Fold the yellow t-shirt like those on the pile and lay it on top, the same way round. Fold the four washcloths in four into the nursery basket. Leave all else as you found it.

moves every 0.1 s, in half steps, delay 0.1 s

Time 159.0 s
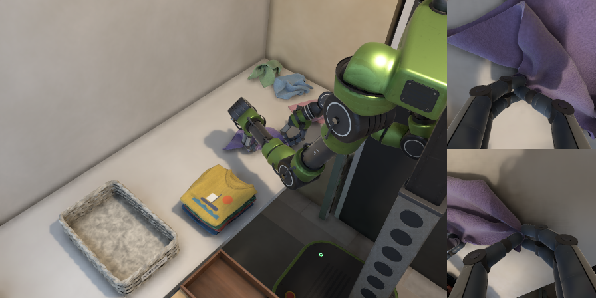C546 R572802554474597499597526503000t500493642i512508644m488507644e670748500 L535805547499600499584502554000t500498639i512498643m488498643e563744463

R495484504501500498500 L497480500501496498500
R493476507 L494470501501494498500t500484490
R489468509501500496500 L492460501501492498500i500515492
R486462510 L492454501501492498500
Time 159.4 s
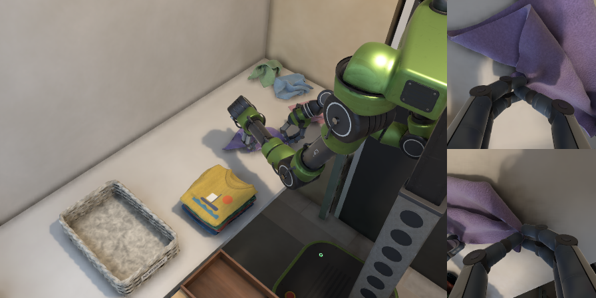C546 R572800555475597499597525503000t500493642i512508644m488507644e669748500 L535802547499600499583501556000t500498639i512498643m488498643e563744462

R486460510499500494500 L490452503501492498500i500516492m500516491
R486458510 L490452503501492498500
R486460510501500496500 L490452503500492500500
R486464510501500496500 L492456501500492500500t500483489i500516491
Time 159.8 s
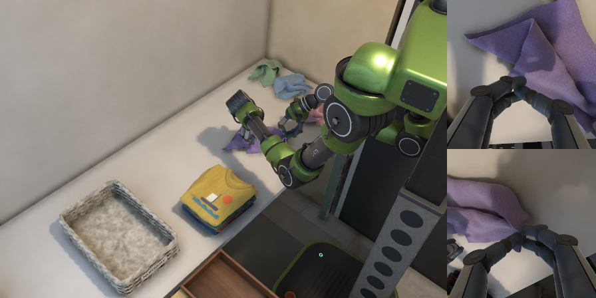C546 R569793557477597499597523503000t500493642i512508644m488507644e666749503 L533795548500600500580500559000t500498639i512498643m488498643e562743463

R490472508 L494466501
R494478505 L496476499500494500500t500485491i500514492m500515492
L498486499t500491494i500510495m500510495
R499494502 Lt500496498i500505498m500505498
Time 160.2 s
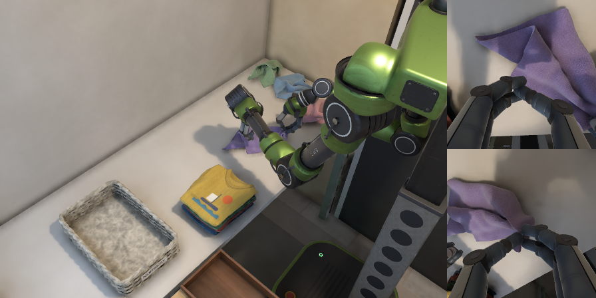C546 R568789558479598499598521503000t500493642i512508644m488507644e664750505 L532789548500600500578500562000t500498639i512498643m488498643e562743463

Lt500502501i500500501m500501500
Lt500507503i500496502m500496502
Lt500508504i500495502m500495502
R501500498 Lt500507503
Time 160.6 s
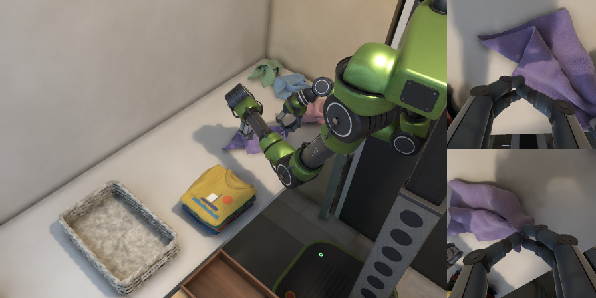C546 R568789558479598499598521503000t500493642i512508644m488507644e663750506 L532789548500600500578500563000t500501641i512496645m488496645e561743463

hold
Lt500504501i500497500
L503502500t500505502i500495501m500496501
L506506499t500507502i500495501m500495501
